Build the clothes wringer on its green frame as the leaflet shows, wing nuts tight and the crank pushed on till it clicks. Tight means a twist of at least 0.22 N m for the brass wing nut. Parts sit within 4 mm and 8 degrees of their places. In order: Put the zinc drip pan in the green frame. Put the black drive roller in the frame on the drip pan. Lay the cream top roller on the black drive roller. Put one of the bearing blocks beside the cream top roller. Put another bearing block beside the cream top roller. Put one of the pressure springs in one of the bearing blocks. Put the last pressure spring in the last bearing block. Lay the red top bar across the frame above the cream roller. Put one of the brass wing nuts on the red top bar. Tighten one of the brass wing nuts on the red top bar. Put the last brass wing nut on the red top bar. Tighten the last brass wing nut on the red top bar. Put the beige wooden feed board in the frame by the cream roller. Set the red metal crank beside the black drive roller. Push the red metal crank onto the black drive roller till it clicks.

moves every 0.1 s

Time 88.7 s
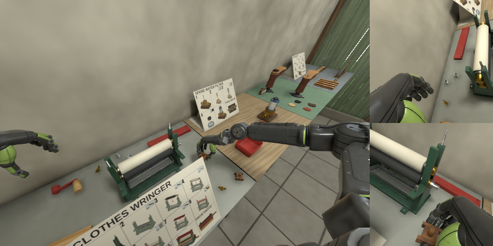C540 R521630351475594477427497568031t515524624i521569625m504570625r487569622l472567610e608557306 L391582305501600501486501401070t515496624i521411625m504411625r487410622l472409608e370549208 E486540

R500463504500520500500t500506499i499496499
R498464504500519499500t500509499m500498500
R498466503500519499500t500507499
R497466504500520500500t500505499i500497500
R496466504500520500500t500503499
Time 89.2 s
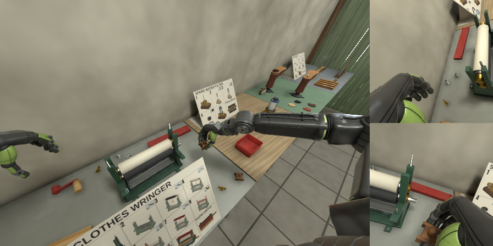C540 R520612353469594487455498589030t515524625i521569625m504570626r487569622l472565610e611549303 L391583305501600501486501401070t515496624i521411625m504411625r487410622l472409608e370549208 E486540

R495467504500520500500i500498499
R493468503500519500500t500503500i500498500e493488506
R492469503500519501500t500503500e488485509
R491469503500519500500i500498500
R489470503500519500500t500502499
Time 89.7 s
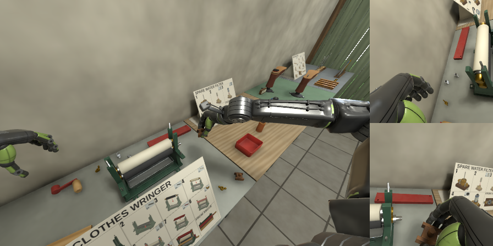C540 R516597356466594497486498599031t515523625i521569626m504569626r487569622l472565610e607541306 L391582305501600501486501401070t515496624i521411625m504411625r487410622l472409608e370549208 E486540

R488471504500519500500
R486472504500519500500i500499500m500499500
R483473504500519500500t501503500
R481475503501519500500
R478477504501519500500
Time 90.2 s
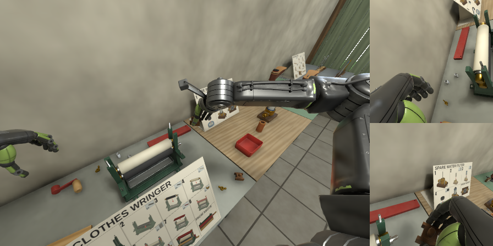C540 R508581359468594510525498597032t515522625i521569626m504569626r487568622l472565610e592532314 L391582305500600501486501401070t515496624i521411625m504411625r487410622l472409608e370549208 E486540

R475480504500518500500e457481516
R473486505500518500500e453484515
R472492505500518500500e451488513
R471500505500518501500
R472508505501517501500
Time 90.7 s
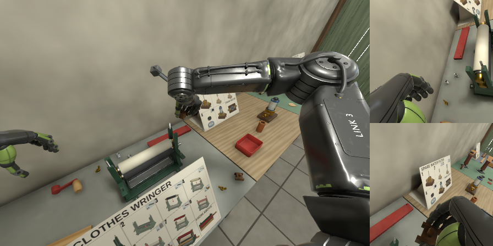C540 R493576362472594520556499583031t516522625i521569626m504569626r487568622l472565610e568525321 L391582305501600501486501401070t515496624i521411625m504411625r487410622l472409608e370549208 E486540

R476517505501517500500
R481524505501516500500
R487526504500514501500
R494522502500511501500
R499512500
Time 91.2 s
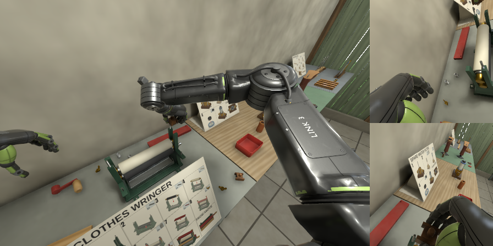C540 R483588364478594527577500564031t516522625i521569626m504569626r487568622l472565610e549532324 L392582305501600501486501401070t515496624i521411625m504411625r487410622l472409608e371549208 E486540

R501503499
hold
hold
R501505501
R501512502500499501500e498504501
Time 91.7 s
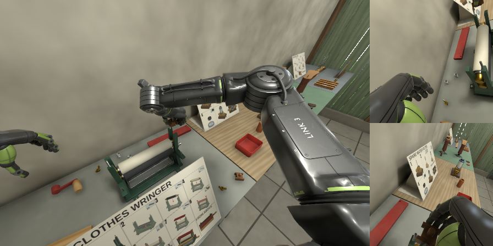C540 R483590365478594527577500563031t516522625i521569626m504569626r487568622l472565610e548533325 L392582305501600501486501401070t515496624i521411625m504411625r487410622l472409608e370549208 E486540

R501516501e497508502
R502516500501499500500e499509502
R502514499
R501510499
R501509499
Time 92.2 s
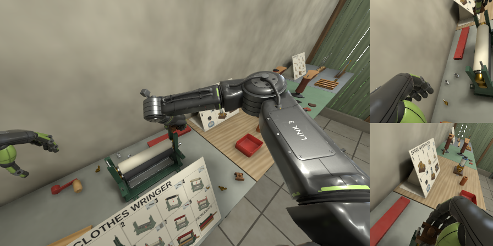C540 R483599365478594527577500564031t516522625i521569626m504569626r487568622l472565610e547537325 L392582305501600501486501401070t515496624i521411625m504411625r487410622l472409608e370549208 E486540

R501509499 L501498499
R502511499
R502514499
R502520499
R501524499
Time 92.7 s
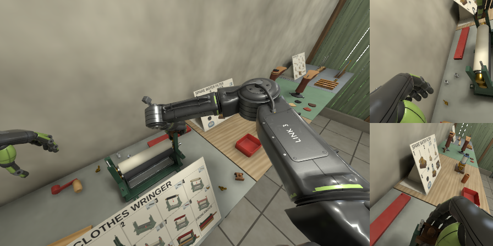C540 R483607365477593527577500564031t516522625i521569626m504569626r487568622l472565610e547542326 L392582305501600501486501401070t515496624i521411625m504411625r487410622l472409608e371549208 E486540

R501520499
R501512499e497505500
R502505499
hold
hold
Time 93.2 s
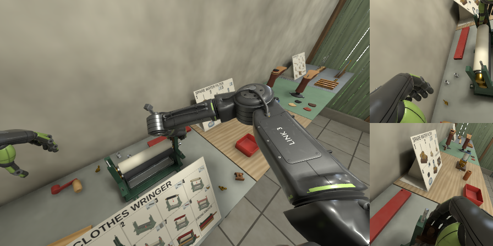C540 R483614365477593527577500564031t516522625i521569626m504569626r487568622l472565610e546544326 L392582304501600501486501401070t515496624i521411625m504411625r487410622l472409608e371549208 E486540

hold
Rt499502500i500499500
Rt500501500m500499500
Rt500499500i500501500m500501500r500501500l500501500
Rt500497500i500504500m500504500r500504500l500504500
Rt500495500i500506500m500506500r500506500l500506500
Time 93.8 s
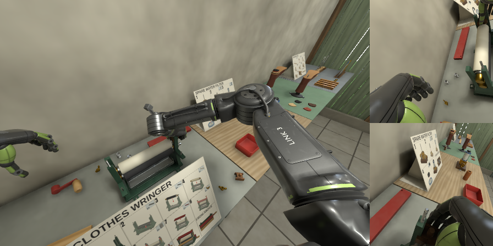C540 R483614365477594527577500564034t516521625i521571626m504570626r487570622l472567610e546544326 L392582305501600501486501401070t515496624i521411625m504411625r487410622l472409608e371549208 E486540

Rt500491500i500510500m500510500r500510500l500514500
Rt500494499i500507499m500507499l500513499
Rl500509499
hold
hold
R501497499
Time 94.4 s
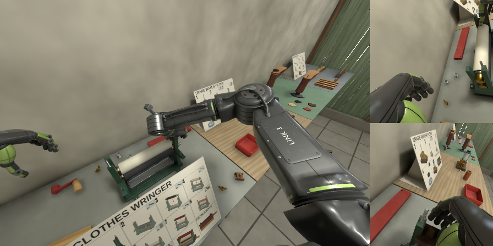C540 R483614365477594527577500564051t515514624i521580625m504580625r487579622l472582609e546544326 L392582305501600501486501401070t515496624i521411625m504411625r487410622l472409608e371549208 E486540

R501489499
R501478499
R501468500
R502463500
R502465499
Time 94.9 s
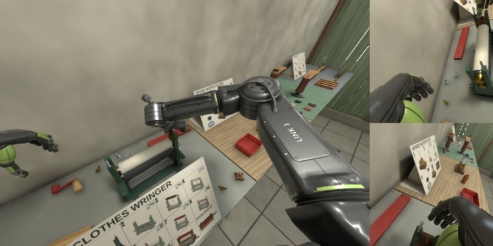C540 R483602365477593528577500564051t515514624i521580625m504580625r487579622l472582609e547539326 L392582305501600501486501401070t515496624i521411625m504411625r487410622l472409608e371549208 E486540

R501472499e500485497
R501484499
hold
hold
hold
hold
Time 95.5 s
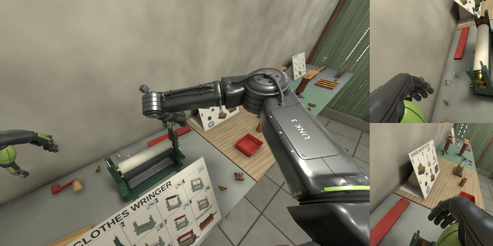C540 R483595365477593528577499564051t515514624i521580625m504580625r487579622l472582609e548534325 L392582305501600501486501401070t515496624i521411625m504411625r487410622l472409608e371549208 E486540

hold
hold
R502498499
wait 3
R516501494498497500500t500496500i500504500m500504500r500504500l501503500
R532503489496493500500
R545503485494489500500l500503500
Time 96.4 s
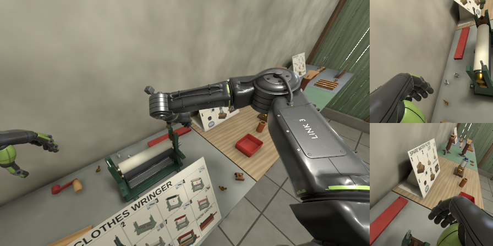C540 R490596363477594524573501568056t515511624i521583625m504582625r487582622l473584609e557534325 L392582305501600501486501401070t515496624i521411625m504411625r487410622l472409608e371549208 E486540

R550502484493487499500e557497491
R552505484493485497500e556500487
R551510485493484497500e556505483
R549515486492484496500e554509480
R548519487492484496500e550512477
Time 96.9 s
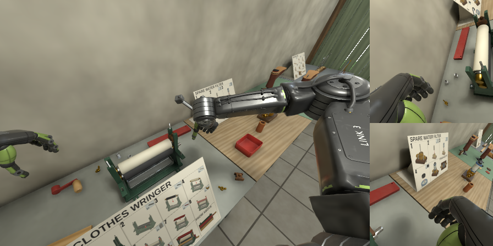C540 R516601355477597505552507585058t515510624i521584625m504583625r487583622l472585609e587536318 L391582305501600501486501401070t515496624i521411625m504411625r487410622l472409608e370549208 E486540

R547521488493483496500e547514474
R546523487493483496500e543515472
R546525486494484496500
R545526486494485496500
R543528486495486495500
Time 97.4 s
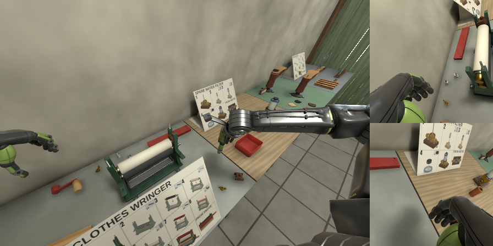C540 R540614349486598488525515596058t515510624i521584625m504583625r487583622l472585609e611544303 L391582305501600501486501401070t515496624i521411625m504411625r487410622l472409608e370549208 E486540

R541530486495487495500
R540532486496488496500
R540533485498491497500
R537535485500495498500
R533536486501498498500
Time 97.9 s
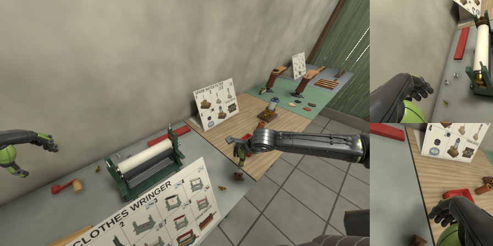C540 R562632342495598482508518598058t515510624i521584625m504583625r487583622l472585609e623553288 L391582305501600501486501401070t515496624i521411625m504411625r487410622l472409608e370549209 E486540

R524533490
R514526494502500499500
R506514497
hold
hold
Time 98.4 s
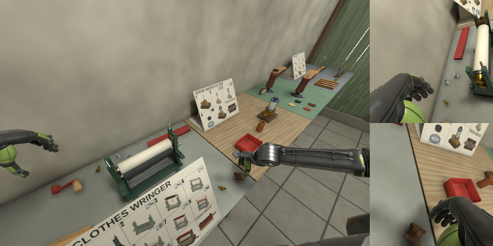C540 R569644340497599484508516598058t515510624i521584625m504583625r487583622l472585609e624555285 L391582305501600501486501401070t515496624i521411625m504411625r487410622l472409608e370549209 E486540

hold
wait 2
R500498500
R499498500
hold
hold
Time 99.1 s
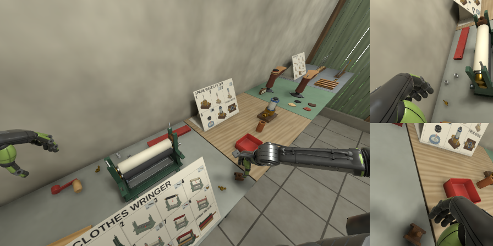C540 R569644340497599484508516598058t515510624i521584625m504583625r487583622l472585609e624555285 L391582305500600501486501401070t515496624i521411625m504411625r487410622l472409608e370549209 E486540

hold
R500511499e497505504
R499522498500499500500e494509510
R498527498e493510512
R499524500e493511511
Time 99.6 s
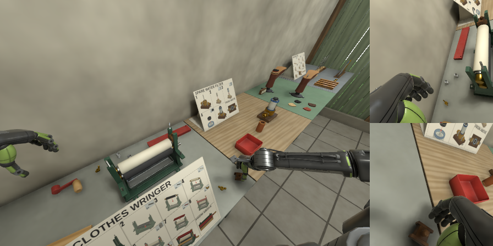C540 R568653340497599484507517598058t515510624i521584625m504583625r487583622l472585609e622558288 L391582305500600501486501401070t515496624i521411625m504411625r487410622l472409608e370549209 E486540

R500520499e494507510
R500515499e494506509
R501507499
hold
hold
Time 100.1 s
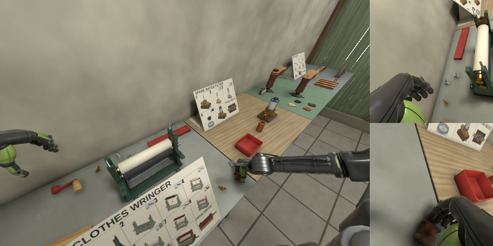C540 R568659340497599484507516598058t515510624i521584625m504583625r487583622l472585609e620561291 L391582305500600501486501401070t515496624i521411625m504411625r487410622l472409608e370549209 E486540

hold
Rt500507500i500493500m500494500r500494500l500493500
Rt500513500i500487500m500488500r500488500l500487500
Rt500513500m500488500r500488500l500488500
Rt500504500i500499500m501500500r500496500l500497500
Rt501518496i500492499m500497499r500497500l500498500
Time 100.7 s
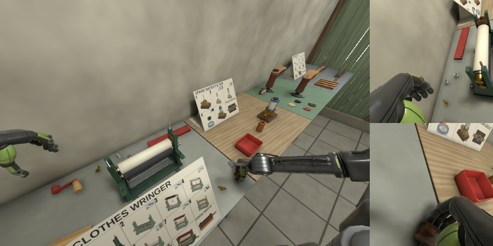C540 R568659340497599484507516598035t515522624i521572625m504573625r487572622l472573609e620561291 L391582305501600501486501401070t515496624i521411625m504411625r487410622l472409608e370549209 E486540

Rt500502500i500497500m500497500
Rt499496501i500500501
Rt501509499i500494499m500499500r500498500l500498500
Rt503530490i499486496m500496498
Rt504540483i499480494m500494498
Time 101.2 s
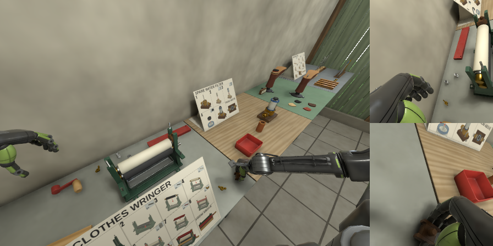C540 R568659340497599484507516598030t515527624i521571625m504572625r487569622l472571609e620561291 L391582305500600501486501401070t515496624i521411625m504411625r487410622l472409608e370549209 E486540

Rt503530488i499483495
R500499500t502525491i500481495m501490497r500497500l500497500
Rt502521493i500483496m501490497
Rt502517495i500486497m500492498
Rt501512497i499488498m500494499
